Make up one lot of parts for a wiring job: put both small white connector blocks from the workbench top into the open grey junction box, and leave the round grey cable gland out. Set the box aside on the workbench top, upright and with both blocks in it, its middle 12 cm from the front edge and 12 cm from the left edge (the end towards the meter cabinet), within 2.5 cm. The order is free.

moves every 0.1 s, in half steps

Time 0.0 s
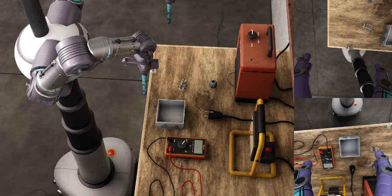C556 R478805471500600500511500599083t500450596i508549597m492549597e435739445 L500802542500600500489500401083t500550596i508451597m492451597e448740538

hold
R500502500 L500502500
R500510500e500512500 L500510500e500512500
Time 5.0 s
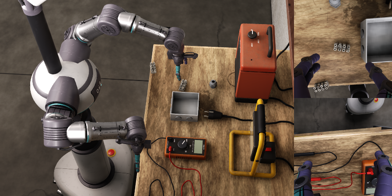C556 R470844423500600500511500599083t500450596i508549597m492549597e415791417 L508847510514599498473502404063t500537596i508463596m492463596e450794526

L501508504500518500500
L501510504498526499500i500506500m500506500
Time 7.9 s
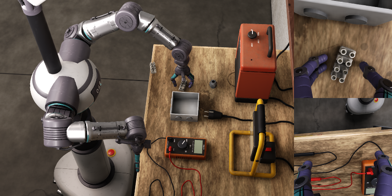C556 R470844423500600500511500599083t500450596i508549597m492549597e416791417 L509871511501598483400502506044t500529596i508474597m492472596e463806540

Lt500488500i500511500m500512500
L500506500t500488500i500512500m500512500
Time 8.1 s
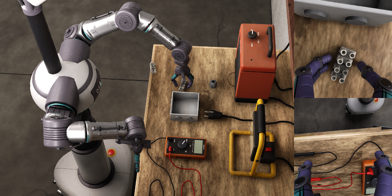C556 R470844423500600500511500599083t500450596i508549597m492549597e415791417 L509871511501598483400502506035t500525596i508480597m492476597e463806540

Lt500488500i500511500m500512500
Lt500487500i500506500m500512500
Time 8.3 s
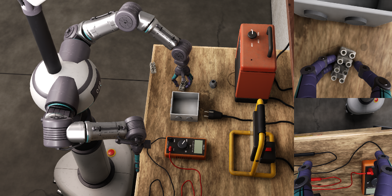C556 R470844423500600500511500599083t500450596i508549597m492549597e415791417 L509871511501598483400502506025t500520597i508486597m492481597e463806540

Lt500494499i500505499
Lt500498499i500501499m500503500
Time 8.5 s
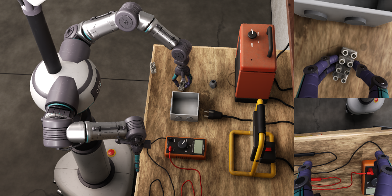C556 R470844423500600500511500599083t500450596i508549597m492549597e415791417 L509871511501598483400502506021t500518597i508488597m492484597e463806540

Lt500492497i500507498m500504498
L500508500500500500500t500485494i500511496m500508497
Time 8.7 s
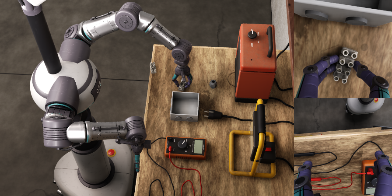C556 R470844423500600500511500599083t500450596i508549597m492549597e415791417 L509871511501598483400502506021t500519597i508489597m492485597e463806540

Lt500479491i500514494m500512496
L499500498t500480492
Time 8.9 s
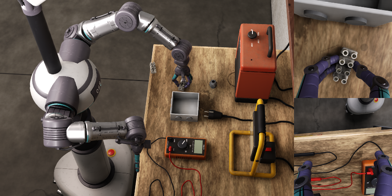C556 R470844423500600500511500599083t500450596i508549597m492549597e416791417 L509871511502598482400503506018t500517596i508489597m492485596e463806540

L494476492500496500500
L488448482499492502500t500483493
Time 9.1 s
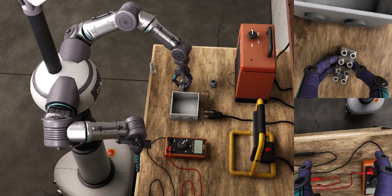C556 R470844423500600500511500599083t500450596i508549597m492549597e416791417 L509869510502598483400502505018t500516596i508489597m492485596e463804540

L482426470499486504500t500488496i500511496m500509498
L477426456501478504500m500509497
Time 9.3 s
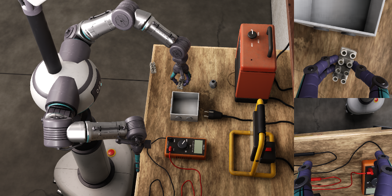C556 R470844423500600500511500599083t500450596i508549597m492549597e415791417 L508864508501598482400502502018t500516596i508489597m492485597e460801538

L473446442502470507500
L471468434502466509500
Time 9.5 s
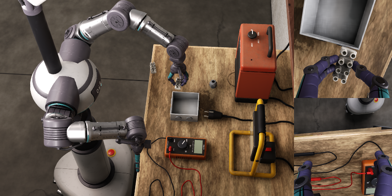C556 R470844423500600500511500599083t500450596i508549597m492549597e415791417 L504856501501599483401499489018t500516596i508489597m492485597e457798534

L472484432500464508500
L472492432500464508500
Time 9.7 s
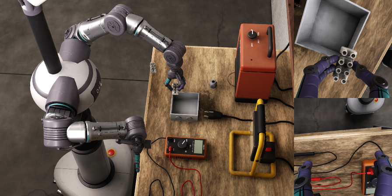C556 R470844423500600500511500599083t500450596i508549597m492549597e415791417 L501854494500599484403496476018t500516596i508489597m492485596e455798529

L472494432500464508500
L471496434502466509500e494514463
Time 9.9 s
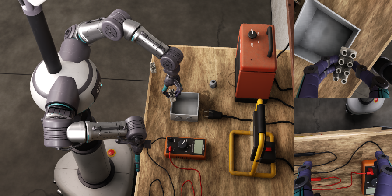C556 R470844423500600500511500599083t500450596i508549597m492549597e415791417 L498853486499599484407493463018t500516596i508489597m492485596e453799523

L474496437502468509500e502518471
L479496444500470506500e503518476
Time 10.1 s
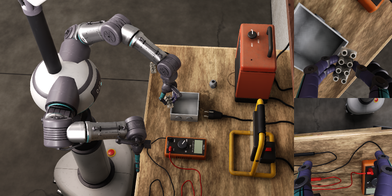C556 R470844423500600500511500599083t500450596i508549597m492549597e416790417 L495853479498599484413490452018t500516596i508489597m492485596e454801520

L483498458501476504500e500514479
L487498471499484504500e500512485
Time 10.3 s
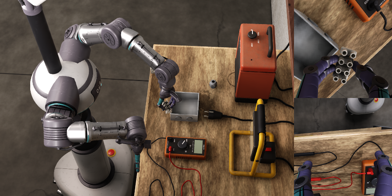C556 R470844423500600500511500599083t500450596i508549597m492549597e416790417 L494853475498599484417489446018t500516596i508489597m492485596e453802518

L494498486
hold
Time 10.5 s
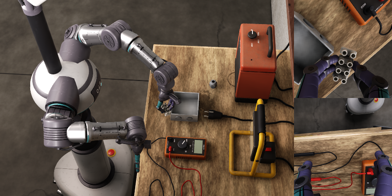C556 R470844423500600500511500599083t500450596i508549597m492549597e416791417 L493852473497599484420488442018t500516596i508489597m492485596e453803517

R500498500 L499498502500500500500
hold
L500500500
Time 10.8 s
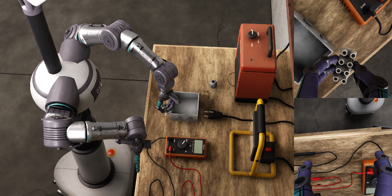C556 R470844423500600500511500599083t500450596i508549597m492549597e416791417 L493852473497599484420488441018t500516596i508489597m492485596e453803517

L500500500
L514502510499496498500
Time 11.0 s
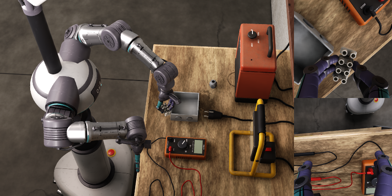C556 R470844423500600500511500599083t500450596i508549597m492549597e416791417 L493852473497599484420488441018t500516596i508489597m492485596e453803517

L535504522495490495500e521508523
L555512532492486491500e529514529
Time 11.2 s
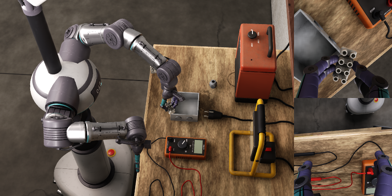C556 R470844423500600500511500599083t500450596i508549597m492549597e416791417 L498853475500598482422489438018t500516596i508489597m492485596e455804519

L568522540490484491500
L553544534494486492500
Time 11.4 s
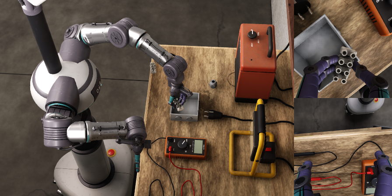C556 R470844423500600500511500599083t500450596i508549597m492549597e416790417 L505856480505597478426489434018t500516596i508489597m492485596e459806522

L526566518497492495500
L509568505
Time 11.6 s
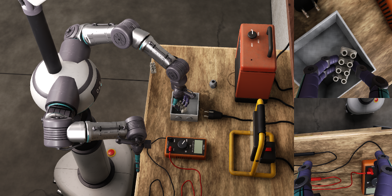C556 R470844423500600500511500599083t500450596i508549597m492549597e416790417 L507862481506597478427490432018t500516596i508489597m492485596e461808523

L502554501
L498532499
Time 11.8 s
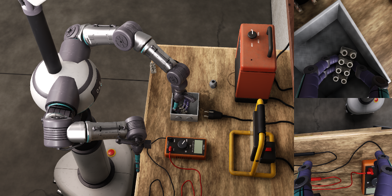C556 R470844423500600500511500599083t500450596i508549597m492549597e416790417 L507869481507597478427490432018t500516596i508489597m492485596e462811523

hold
hold
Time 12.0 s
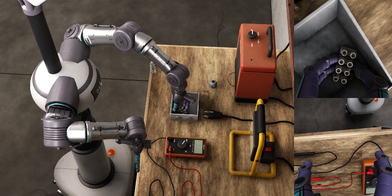C556 R470844423500600500511500599083t500450596i508549597m492549597e416790417 L507870481507597478427490432018t500516596i508489597m492485596e462811523

L500498500t500488497m500508498
L500496500t500495498i500505498m500503499
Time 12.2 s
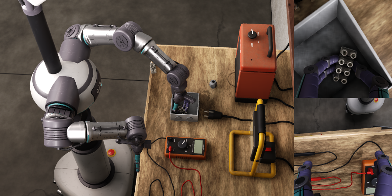C556 R470844423500600500511500599083t500450596i508549597m492549597e416790417 L507870481507597478427490432019t500517596i508489597m492485596e462811523

Lt500500499i500499500m500499500
Lt500501500
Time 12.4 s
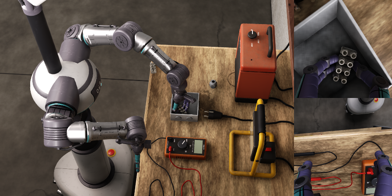C556 R470844423500600500511500599083t500450596i508549597m492549597e416790417 L507869481507597478427490432021t500518596i508488597m492484597e462811522

Li500499500m500499500
L500494500t500501500i500499500m500499500
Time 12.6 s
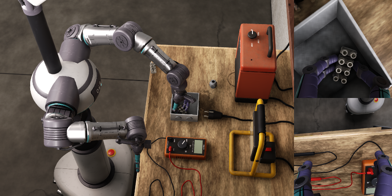C556 R470844423500600500511500599083t500450596i508549597m492549597e416790417 L507869481507597478427490432022t500519596i508487597m492484597e462811522

L500476500t500501500i500498500m500498500
L499456502t500505500i500494500m500495500
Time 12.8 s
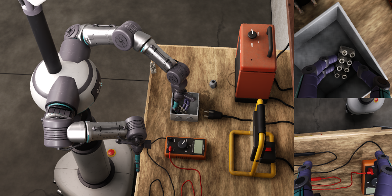C556 R470844423500600500511500599083t500450596i508549597m492549597e416790417 L507866481507597478427490432024t500519596i508486597m492483597e462810523

L495434509500502500500t500504500i500492500m500496500
L490422520500506500500t500502500
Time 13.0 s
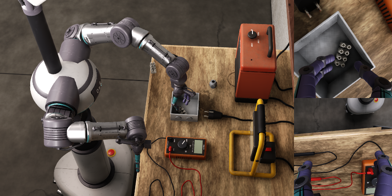C556 R470844423500600500511500599083t500450596i508549597m492549597e416790417 L507858482507597478426490433030t500522596i508482597m492480597e460807523

L477436545502514499500
L463462573504522495500
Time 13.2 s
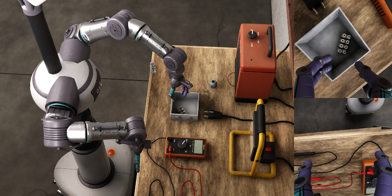C556 R470844423500600500511500599083t500450596i508549597m492549597e416790417 L504852488506597479422491438032t500522596i508479597m492479597e458801527

L457480585504526495500
L454488589505528495500
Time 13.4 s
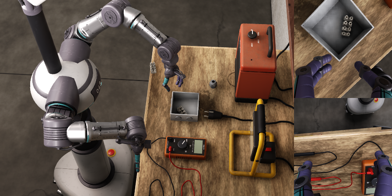C556 R470844423500600500511500599083t500450596i508549597m492549597e416790417 L499851498506598479416494446032t500522596i508479597m492479597e454794535

L454490589505528495500e466462584
L453490591505528495500
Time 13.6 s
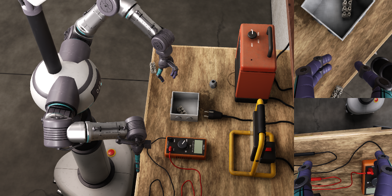C556 R470844423500600500511500599083t500450596i508549597m492549597e416790417 L494850507506598480411496455032t500522596i508479597m492479597e450790544

L453492591505528495500
L454492589505528495500
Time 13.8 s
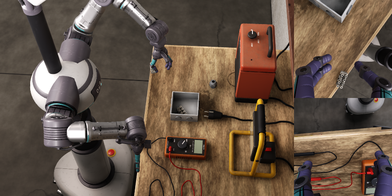C556 R470844423500600500511500599083t500450596i508549597m492549597e416790417 L489849517506598481406499465032t500522596i508479597m492479597e445787553

L456492583505528497500
L459492578503524497500
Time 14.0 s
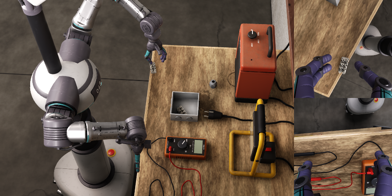C556 R470844423500600500511500599083t500450596i508549597m492549597e416790417 L484848526506598482403501475032t500522596i508479597m492479597e440786561

L470494560503518497500
L480496540502512499500
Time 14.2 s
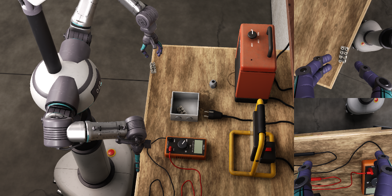C556 R470844423500600500511500599083t500450596i508549597m492549597e416790417 L481847532506598483402502480032t500522596i508479597m492479597e436786567

L490498520502506501500
hold
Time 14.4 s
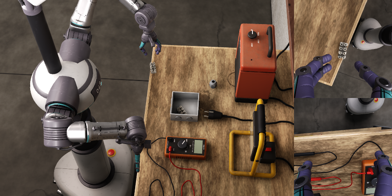C556 R470844423500600500511500599083t500450596i508549597m492549597e416790417 L480847533505598483402502482032t500522596i508479597m492479597e434786569

hold
hold
L499516502t500503500i500497500m500497500
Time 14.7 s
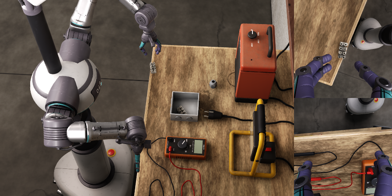C556 R470844423500600500511500599083t500450596i508549597m492549597e416790417 L480847533505598483402502482032t500522596i508479597m492479597e434786569

L499538504501498498500t500506500i500495500m500494500
L501558504501496498500
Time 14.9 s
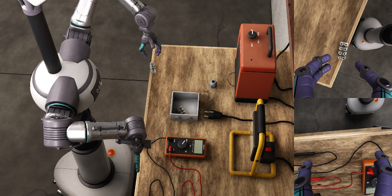C556 R470844423500600500511500599083t500450596i508549597m492549597e416790417 L480851534506598483402503482036t500524596i508477597m492477597e435787569

L501572504
L501576502500496500500e538516492
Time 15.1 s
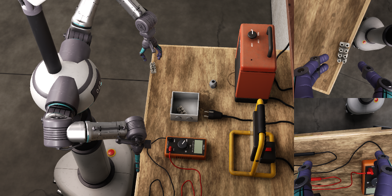C556 R470844423500600500511500599083t500450596i508549597m492549597e416790417 L481859534506598484402503480042t500527596i508474597m492474597e439788568

L500572500e539518488
L501556496e532514484
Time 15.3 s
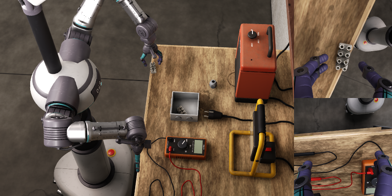C556 R470844423500600500511500599083t500450596i508549597m492549597e416790417 L481867534506598484402503479043t500528596i508474597m492474597e443790567

L502536492501498498500e524510482
L502518494
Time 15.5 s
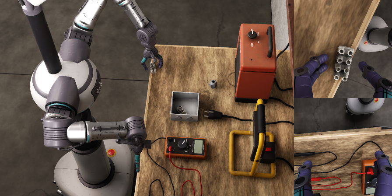C556 R470844423500600500511500599083t500450596i508549597m492549597e416791417 L481871534507598484402503478043t500528596i508474597m492474597e446791565

L501504498500500500500
hold
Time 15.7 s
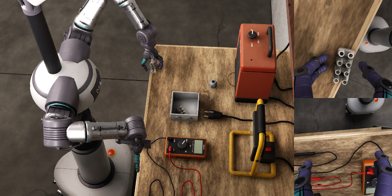C556 R470844423500600500511500599083t500450596i508549597m492549597e416790417 L481872533507598484402504478043t500528596i508474597m492473596e446791565

Lm500500501
Lt500498500i500502500m500502501
Lt500495500i500505500m500505501
Lt500491500i500509500m500509501
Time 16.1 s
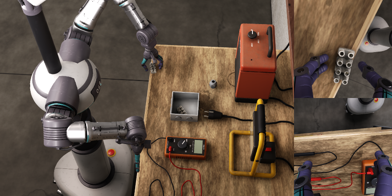C556 R470844423500600500511500599083t500450596i508549597m492549597e416790417 L481872533507598484402504478042t500527596i508475597m492474596e446791565

Lt500489500i500511500m500512501
Lt500488500i500512500
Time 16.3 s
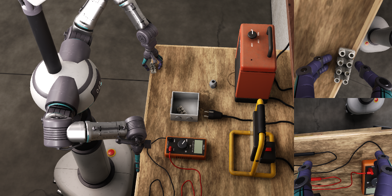C556 R470844423500600500511500599083t500450596i508549597m492549597e416790417 L481871533508598484402504478032t500520596i508481597m492475597e446791565

Lt500489499i500507499m500512500
Lt500494500i500507500m500512500
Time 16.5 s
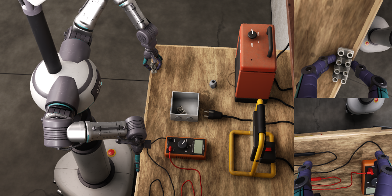C556 R470844423500600500511500599083t500450596i508549597m492549597e416790417 L481871533508598484402504478024t500515597i508485598m492475597e446791565

Lt500500499i500502499
Lm500512499
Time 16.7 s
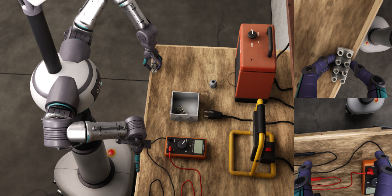C556 R470844423500600500511500599083t500450596i508549597m492549597e416790417 L481871533508598484402504478023t500514597i508485598m492476597e446791565

Lm500513499
hold
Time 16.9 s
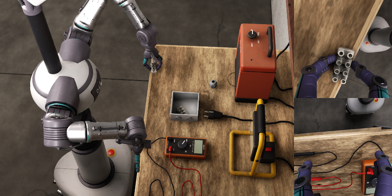C556 R470844423500600500511500599083t500450596i508549597m492549597e416790417 L481871533508598484402504478024t500516596i508485597m492477597e446791565

hold
L496506499m500513499
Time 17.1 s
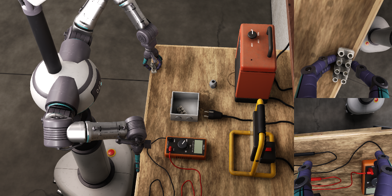C556 R470844423500600500511500599083t500450596i508549597m492549597e416790417 L481871533508598484402505478024t500516596i508485597m492478597e446791565

Lt500499500
Lm500513499
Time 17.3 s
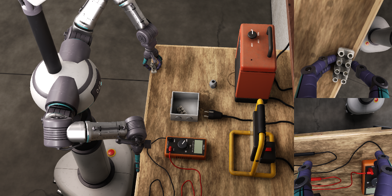C556 R470844423500600500511500599083t500450596i508549597m492549597e416790417 L481871533508598484402505478024t500516596i508485597m492477597e446791564

hold
hold
hold
